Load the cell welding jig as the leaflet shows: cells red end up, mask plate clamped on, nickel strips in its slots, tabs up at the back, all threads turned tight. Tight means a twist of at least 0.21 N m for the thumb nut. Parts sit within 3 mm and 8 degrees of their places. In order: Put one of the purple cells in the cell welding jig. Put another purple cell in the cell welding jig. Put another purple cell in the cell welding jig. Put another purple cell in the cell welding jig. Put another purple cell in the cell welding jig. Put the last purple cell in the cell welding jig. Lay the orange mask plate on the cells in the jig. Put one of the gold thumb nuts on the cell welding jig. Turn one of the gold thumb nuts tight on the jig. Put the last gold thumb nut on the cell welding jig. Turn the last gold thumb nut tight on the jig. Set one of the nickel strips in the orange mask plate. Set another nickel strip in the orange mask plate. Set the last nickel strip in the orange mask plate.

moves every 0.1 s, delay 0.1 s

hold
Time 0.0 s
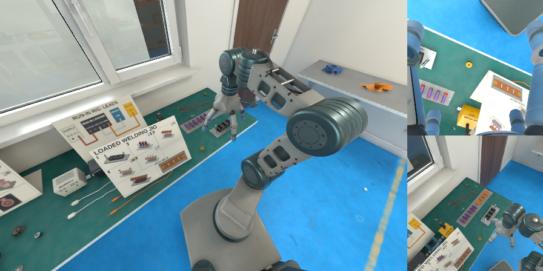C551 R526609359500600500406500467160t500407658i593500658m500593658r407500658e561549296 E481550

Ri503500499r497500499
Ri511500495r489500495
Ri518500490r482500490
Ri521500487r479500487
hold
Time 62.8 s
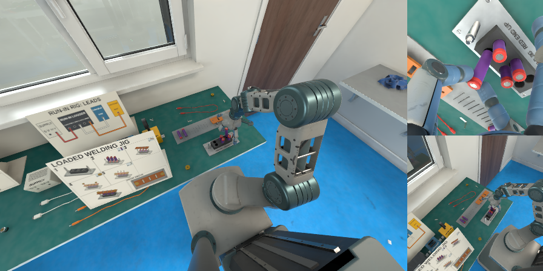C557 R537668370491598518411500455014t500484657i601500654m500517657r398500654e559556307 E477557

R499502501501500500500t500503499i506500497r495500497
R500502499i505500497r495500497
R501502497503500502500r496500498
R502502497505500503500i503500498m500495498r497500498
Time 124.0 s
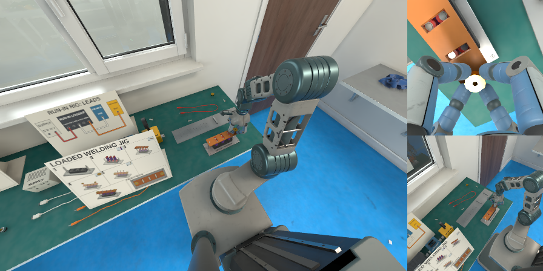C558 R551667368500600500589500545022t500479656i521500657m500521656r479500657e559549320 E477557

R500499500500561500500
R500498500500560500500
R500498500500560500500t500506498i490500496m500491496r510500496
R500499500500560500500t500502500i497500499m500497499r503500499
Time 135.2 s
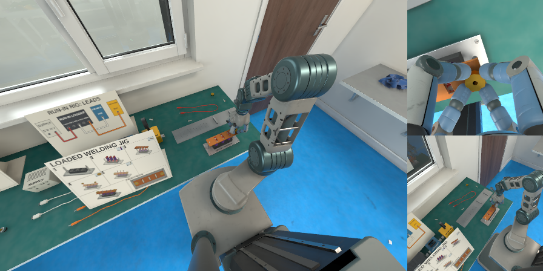C558 R551667368500600500565500424024t500479657i521500657m500522657r479500657e558548320 E477557

R500499500500513500500
hold
hold
R500500500500501500500
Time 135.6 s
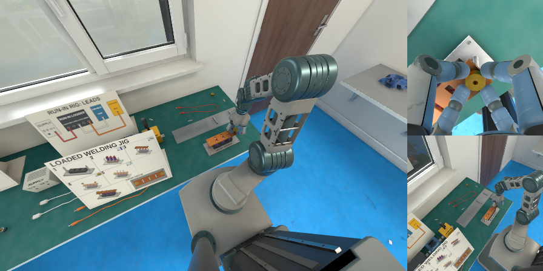C557 R551667368500600500547500412027t500477656i523500657m500524657r477500657e558548320 E477557

R500500500500498500500
R500500500500478500500
R500500500500455500500
R500500500500444500500
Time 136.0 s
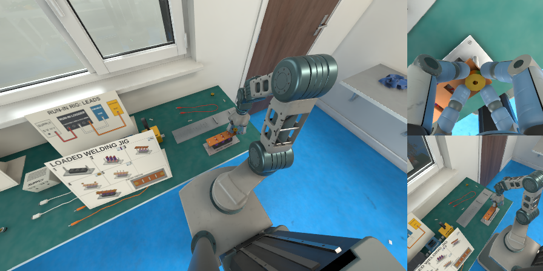C557 R551667368500600500565500424027t500477656i523500657m500523657r477500657e558549320 E477557

R500500500500442500500
R500500500500442500500
R500500500500442500500
R500500500500441500500
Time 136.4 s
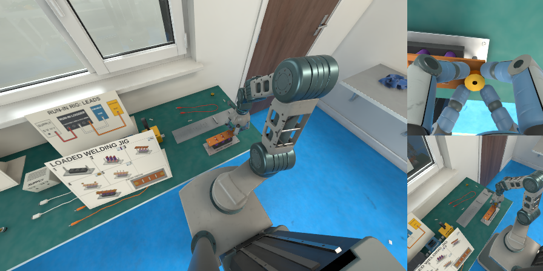C557 R550667368500600500600500499027t500477656i523500657m500523657r477500657e559549319 E477557

R500500500500441500500
R500500500500442500500
R500500500500442500500e504503497
R500500500500442500500
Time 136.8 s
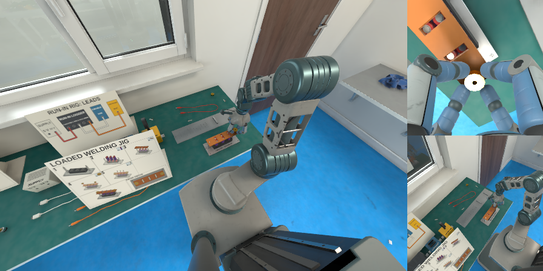C558 R550667368500600500566500575027t500477656i523500657m500523657r476500657e560550319 E477557

R500499500500442500500
R500500500500442500500
R500500500500442500500t500498501i496500501m500497501r504500501
R500500500500442500500
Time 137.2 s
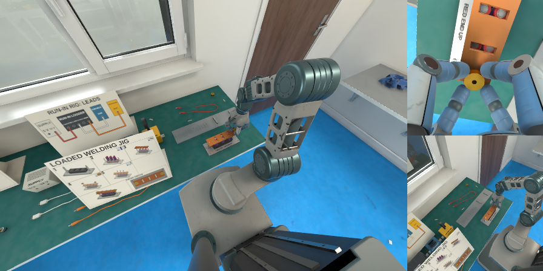C557 R551667368499600500486500599028t500477656i523500657m500523657r477500657e561550318 E477557

R500500500500448500500i501500500m500497501r503500500
R500500499500481500500t500504498i493500496m500495497r507500496
R500500500500517499500t500510496i485500492m500487493r515500492
R500500500500535499500t500514493i478500488m500480488r521500488
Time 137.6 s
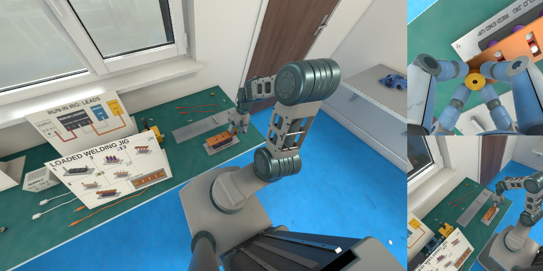C557 R550667368499600500442500581024t500477656i522500657m500521657r479500657e560550319 E477557

R500499500500539500500t500511495m500481490
R500499500500539500500m500482490e502501498
R500499500500539500500
R500499500501538500500
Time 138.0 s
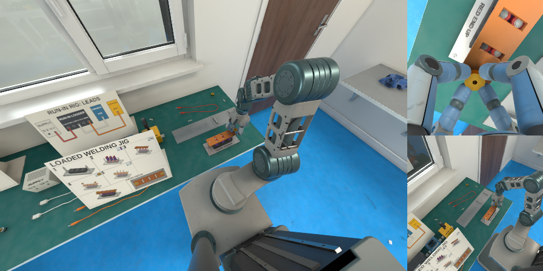C558 R551667368500600500494500600021t500479655i520500656m500520656r480500657e560550319 E477557

R500499500500538500500
R500499500500539500500
R500499500500539500500
R500499500500539500500
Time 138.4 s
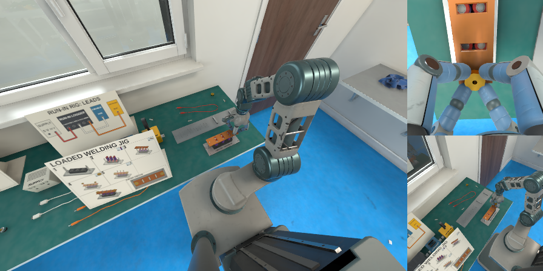C558 R551667368500600500549500587022t500479655i520500656m500520656r480500657e560550319 E477557

R500499500500537500500
R499499500501529500500
R500500500500497500500
Ri480500490m500483491
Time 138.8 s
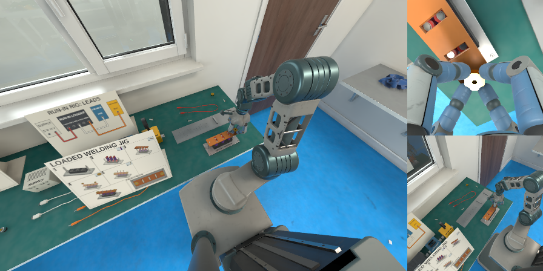C557 R551667368500600500581500559022t500478656i520500656m500519656r480500657e560550319 E477557

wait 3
Rt500510495i483500491m500486493r517500491
Rt500504499i493500497m500494498r507500497
Rt500499500i501500500m500501500r499500500
Rt500497500i503500500m500503500r497500500
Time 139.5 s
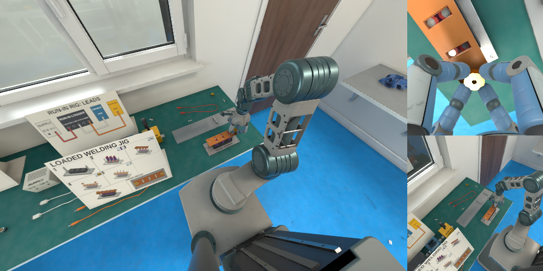C557 R551667368500600500573500568024t500477656i522500657m500520656r479500657e560550319 E477557

hold
hold
Rt500501500
R500493500
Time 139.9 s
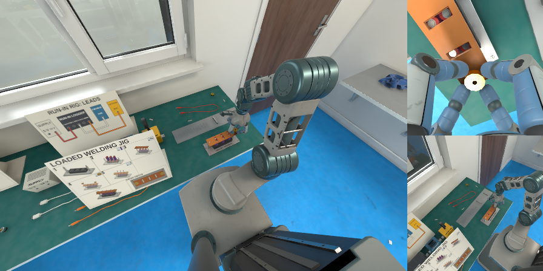C557 R551667368500600500573500568028t500475656i524500657m500523656r477500657e560550320 E477557

R499485499
R499481499
R499482500t500499500i502500500m500503500r497500500
R500488501t500498501i503500500m500504501r496500500
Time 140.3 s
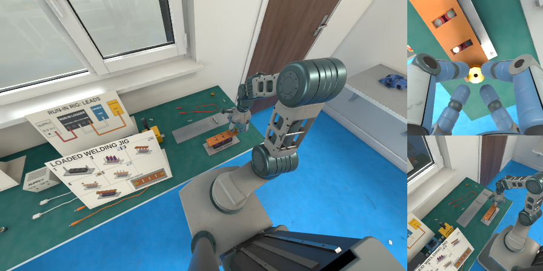C557 R550660368500600500573500568028t500476656i524500657m500523656r476500657e560548314 E477557

Rt500497501
Ri502500501
Rm500502501
hold
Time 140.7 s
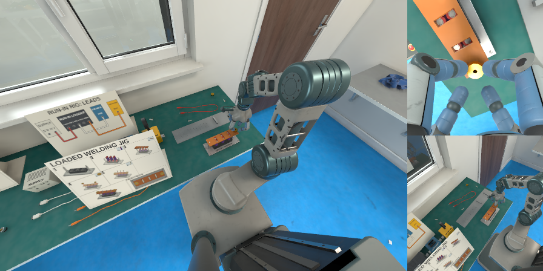C557 R550659368500600500573500568034t500473657i527500657m500526657r473500657e561548314 E477557

B507500500
B522500500
B536500500
B544500500
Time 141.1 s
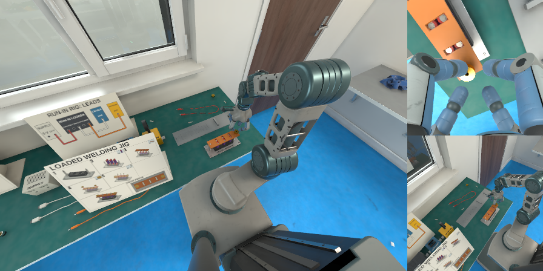C558 R550659368500600500573500568035t500473657i527500658m500527658r473500657e561548314 E477557

B542500500
B533500500
B518500501
hold
